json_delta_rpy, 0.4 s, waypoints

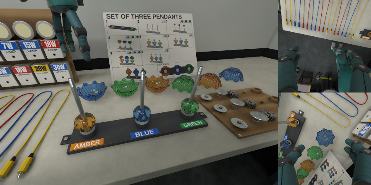R 563 36 169, 0 0 -100, 89 47 0, 107, tips 0 -63 146, 12 62 147, -12 61 147. L 335 372 292, 0 0 -100, 7 -100 0, 126, tips 0 75 145, 12 -74 147, -12 -74 147. Base. Head -18 32. Camera 193 -27 242, 80 -26 -53, -31 -95 0

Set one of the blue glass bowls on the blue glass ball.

{"right": {"position": {"x": 9.2, "y": -15.1, "z": -106.2}, "rotation": {"roll": 0.0, "pitch": 0.0, "yaw": -16.3}, "thumb": {"thumb_x": 0.0, "thumb_y": -0.2, "thumb_z": -0.1}, "index": {"index_x": 0.0, "index_y": 0.3, "index_z": -0.1}, "middle": {"middle_x": 0.0, "middle_y": 0.3, "middle_z": -0.1}}, "left": {"position": {"x": 0.0, "y": -0.1, "z": 0.0}}, "base": {"forward": 0.1, "left": -0.3, "turn_left": 0.0}}
